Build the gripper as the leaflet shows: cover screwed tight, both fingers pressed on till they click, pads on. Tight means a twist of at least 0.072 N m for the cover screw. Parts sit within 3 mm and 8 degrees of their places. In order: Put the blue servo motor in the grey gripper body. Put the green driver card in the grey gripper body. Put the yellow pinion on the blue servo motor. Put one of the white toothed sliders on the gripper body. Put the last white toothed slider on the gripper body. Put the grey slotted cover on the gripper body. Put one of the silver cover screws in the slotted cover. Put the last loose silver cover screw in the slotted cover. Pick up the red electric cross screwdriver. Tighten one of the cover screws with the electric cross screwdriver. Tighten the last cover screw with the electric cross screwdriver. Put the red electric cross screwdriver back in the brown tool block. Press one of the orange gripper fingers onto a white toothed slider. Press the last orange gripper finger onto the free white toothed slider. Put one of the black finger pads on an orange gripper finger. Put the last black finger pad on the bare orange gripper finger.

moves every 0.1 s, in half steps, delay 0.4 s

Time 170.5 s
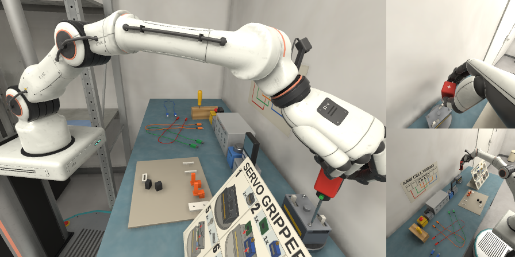C526 R580558335543584533560500420036t521538677i534594677m509596678r486561579l469559572e433507379

hold
hold
hold
hold
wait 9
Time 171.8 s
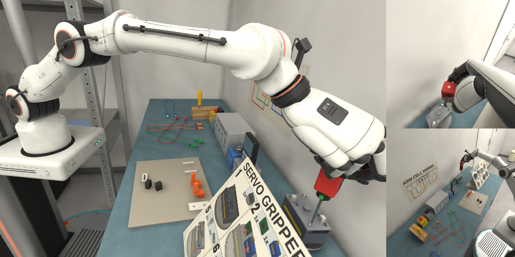C526 R580558335543584533560500420036t521538677i534594677m509596678r486561579l469559572e433507379

hold
hold
Rt502527492i498489497
hold
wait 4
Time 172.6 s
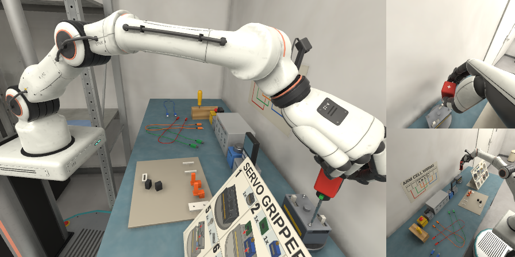C526 R580558335543584533560500420036t521538677i533595677m508596678r486561579l469559572e433507379

hold
hold
hold
hold
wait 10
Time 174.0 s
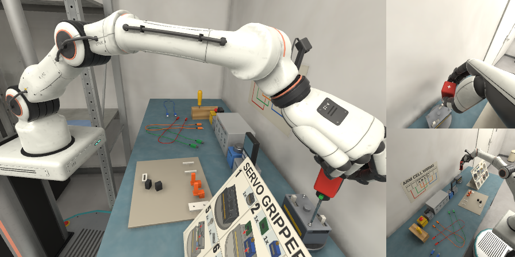C526 R580558335543584533560500420036t521538677i533595677m508595678r486561579l469559572e433507379

hold
hold
hold
hold
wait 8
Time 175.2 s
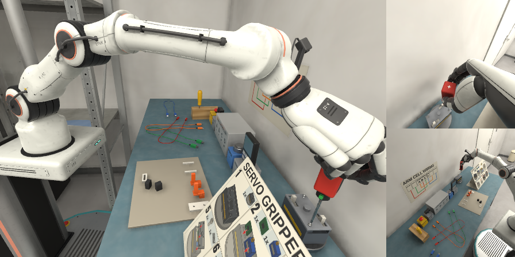C526 R580558335543584533560500420036t521538677i533595677m508595678r486561579l469559572e433507379

hold
hold
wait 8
Rt501527492
hold
